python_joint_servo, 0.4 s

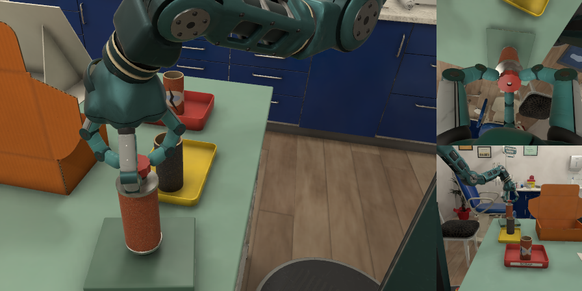R joints -75 34 73 -34 -86 -124, 270 482 1020, 0 0 -100, -96 -27 0, 39, tips 0 -28 136, 24 14 135, -24 14 136. Torso joints 834. Base. Camera -33 720 1320, 48 -67 -56, -80 -60 4
arm.servo_j([-1.310, 0.594, 1.282, -0.586, -1.493, -2.173])
arm.gripper.move(0.039)
arm.move_thumb(0.000, -0.028, 0.136)
arm.move_index(0.024, 0.014, 0.135)
arm.move_middle(-0.024, 0.014, 0.136)
torso.move(0.834)
base.move(0.000, 0.000, 0.000)

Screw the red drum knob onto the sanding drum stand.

arm.servo_j([-1.226, 0.494, 1.459, -0.166, -1.269, -2.903])
arm.gripper.move(0.035)
arm.move_thumb(0.000, -0.027, 0.136)
arm.move_index(0.023, 0.014, 0.135)
arm.move_middle(-0.023, 0.014, 0.135)
